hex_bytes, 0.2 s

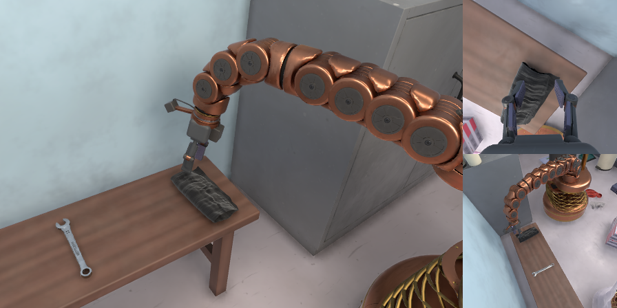R -41 640 768, -19 98 -3, 37 10 92, 55. Camera 1023, 6 62 78, 100 -9 0

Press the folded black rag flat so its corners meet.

8588408B081A85074E6D4
